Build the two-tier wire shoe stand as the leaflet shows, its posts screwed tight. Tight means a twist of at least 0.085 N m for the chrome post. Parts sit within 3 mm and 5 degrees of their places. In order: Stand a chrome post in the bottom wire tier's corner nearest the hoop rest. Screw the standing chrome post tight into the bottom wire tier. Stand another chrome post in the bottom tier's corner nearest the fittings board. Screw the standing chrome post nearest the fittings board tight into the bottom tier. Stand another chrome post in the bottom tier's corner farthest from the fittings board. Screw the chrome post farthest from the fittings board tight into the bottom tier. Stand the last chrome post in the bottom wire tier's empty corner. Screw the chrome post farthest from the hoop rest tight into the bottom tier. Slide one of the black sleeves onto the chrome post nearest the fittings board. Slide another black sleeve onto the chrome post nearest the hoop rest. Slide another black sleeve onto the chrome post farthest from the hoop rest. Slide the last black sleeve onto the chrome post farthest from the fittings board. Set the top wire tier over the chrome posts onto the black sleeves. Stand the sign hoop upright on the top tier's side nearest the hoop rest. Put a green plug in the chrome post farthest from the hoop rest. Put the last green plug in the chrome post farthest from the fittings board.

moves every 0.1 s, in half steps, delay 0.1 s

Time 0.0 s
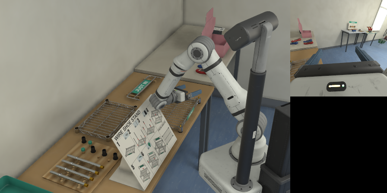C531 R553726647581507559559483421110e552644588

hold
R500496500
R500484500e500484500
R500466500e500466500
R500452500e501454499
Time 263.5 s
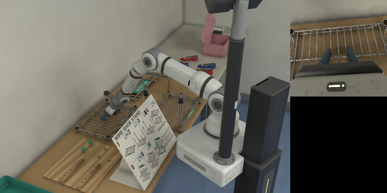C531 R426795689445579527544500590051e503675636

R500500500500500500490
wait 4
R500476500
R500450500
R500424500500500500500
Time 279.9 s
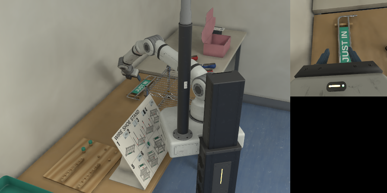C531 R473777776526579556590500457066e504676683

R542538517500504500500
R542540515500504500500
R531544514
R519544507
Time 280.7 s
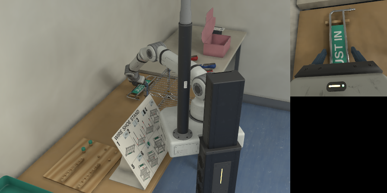C531 R483794781528579555589500454081e508688688

R499516498
hold
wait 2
R500498500500500500460
R500498500500500500460
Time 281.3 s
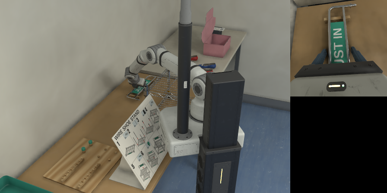C531 R483797781528579555589500454081e507692688

R500498500500500500460
R500498500500500500460
R500500500500500500460
R500500500500500500490
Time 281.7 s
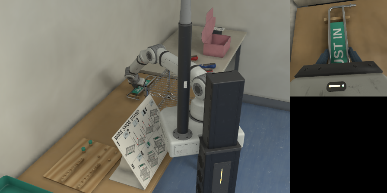C531 R483797781528579555589500454064e507692688

R500500500500500500490
R500500500500500500490
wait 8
R499474498
R500446500
R504418505500494494500
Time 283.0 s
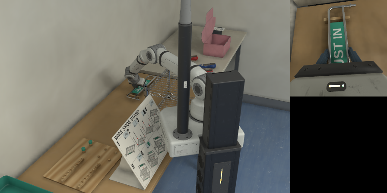C531 R483796780528579554589500454063e507690688

R509412510502484485500
R512418519501474475500
R516430525501468466500
R517440528501466462500
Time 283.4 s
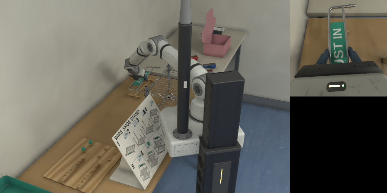C531 R485779783530576558593491464063e509677687

R517442528501466460500
R519444530500466458500
R519444530502466458500
R519444530502468458500
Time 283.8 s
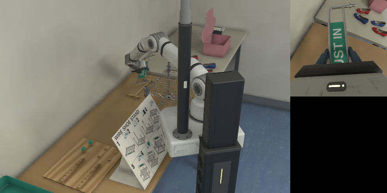C531 R488767789534566567593464489063e510673687

R519442528500470456500
R520444525499472454500
R521444523499472454500
R525446520499474454500
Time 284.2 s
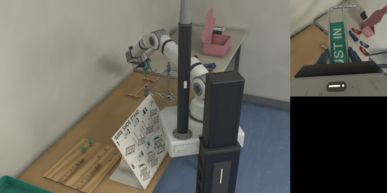C531 R492755796537555575576436509063e512669687

R526448517499476452500
R525448516497476453500
R527448513497478453500
R529450508496480451500
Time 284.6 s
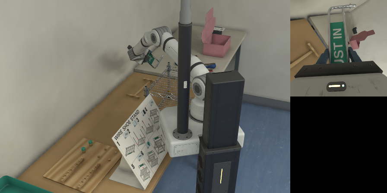C531 R497744800539543582547415523063e514665686

R531452508494480452500
R533454505494482450500
R534452503494482450500
R535454498494484450500
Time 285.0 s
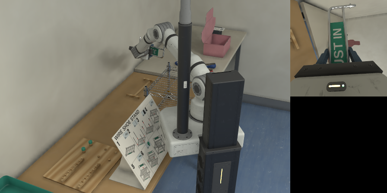C531 R504734802540533586510406531063e518659686

R537454498494484452500
R540458495492486450500
R540456493492486450500
R541458490492486450500
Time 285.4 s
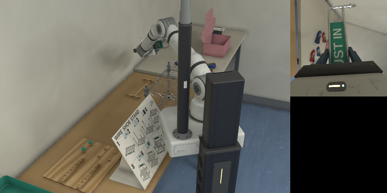C531 R512725802539523589471411535063e522652685

R542458488492488450500
R542458488492488450500
R543458490493488448500
R545458489493488448500
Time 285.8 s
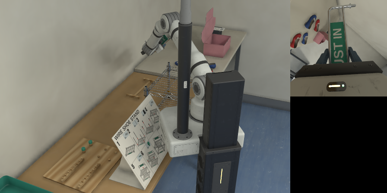C531 R520716799537515592438431536063e528644682

R545458489494490450500
R544456487494492450500
R542458488493492448500
R544456487495492447500
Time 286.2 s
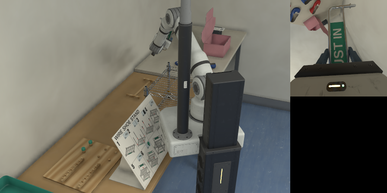C531 R530708797533506594414462533063e534638680

R544456487496492449500
R542458488496494451500
R540460488497494453500
R533468490498496463500
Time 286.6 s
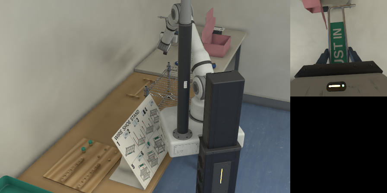C531 R539699795529498596404498529063e541631677

R526476495498498473500
R512486497500498485500
hold
hold
